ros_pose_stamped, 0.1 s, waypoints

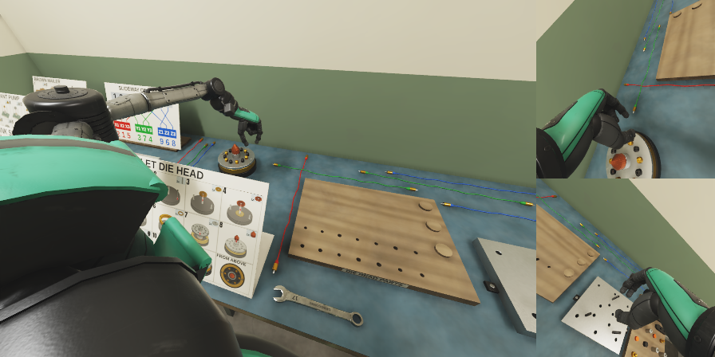R 602 -302 307, 1 0 -100, 87 50 1, 31, tips 15 23 124, 24 70 125, 6 70 125, -10 40 66, -21 39 60. L 488 543 180, 1 0 -100, -94 35 -1, 13, tips 14 -27 124, 15 -67 126, 7 -43 74, -10 -41 65, -22 -40 58. Base. Head 43 40. Camera 72 58 558, 54 52 -66, 69 -73 -2
right_pose: {position: {x: 0.6018, y: -0.3018, z: 0.3066}, orientation: {x: 0.502, y: 0.865, z: 0.003, w: 0.004}}
right_gripper: {position: 0.0314}
right_thumb: {thumb_x: 0.0146, thumb_y: 0.0233, thumb_z: 0.1244}
right_index: {index_x: 0.0237, index_y: 0.0695, index_z: 0.1251}
right_middle: {middle_x: 0.0059, middle_y: 0.0699, middle_z: 0.1249}
right_ring: {ring_x: -0.0099, ring_y: 0.0404, ring_z: 0.0657}
right_little: {little_x: -0.0214, little_y: 0.0386, little_z: 0.0598}
left_pose: {position: {x: 0.4882, y: 0.5433, z: 0.1798}, orientation: {x: -0.570, y: 0.822, z: -0.001, w: 0.005}}
left_gripper: {position: 0.0131}
left_thumb: {thumb_x: 0.0144, thumb_y: -0.0271, thumb_z: 0.1244}
left_index: {index_x: 0.0152, index_y: -0.0669, index_z: 0.1260}
left_middle: {middle_x: 0.0066, middle_y: -0.0434, middle_z: 0.0737}
left_ring: {ring_x: -0.0100, ring_y: -0.0407, ring_z: 0.0651}
left_little: {little_x: -0.0218, little_y: -0.0399, little_z: 0.0582}
base: {forward: 0.0000, left: 0.0000, turn_left: 0.000}
head: {pan: 0.758, tilt: 0.705}

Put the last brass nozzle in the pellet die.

right_pose: {position: {x: 0.6018, y: -0.3016, z: 0.3068}, orientation: {x: 0.503, y: 0.864, z: 0.006, w: 0.002}}
right_gripper: {position: 0.0322}
right_thumb: {thumb_x: 0.0145, thumb_y: 0.0234, thumb_z: 0.1237}
right_ring: {ring_x: -0.0100, ring_y: 0.0406, ring_z: 0.0647}
right_little: {little_x: -0.0211, little_y: 0.0386, little_z: 0.0599}
left_pose: {position: {x: 0.4564, y: 0.5419, z: 0.2051}, orientation: {x: -0.568, y: 0.823, z: 0.002, w: 0.000}}
left_gripper: {position: 0.0136}
left_thumb: {thumb_x: 0.0146, thumb_y: -0.0264, thumb_z: 0.1244}
left_index: {index_x: 0.0148, index_y: -0.0671, index_z: 0.1259}
left_middle: {middle_x: 0.0066, middle_y: -0.0433, middle_z: 0.0745}
left_ring: {ring_x: -0.0100, ring_y: -0.0397, ring_z: 0.0657}
left_little: {little_x: -0.0216, little_y: -0.0399, little_z: 0.0583}
base: {forward: -0.0002, left: 0.0004, turn_left: 0.000}
head: {pan: 0.743, tilt: 0.705}
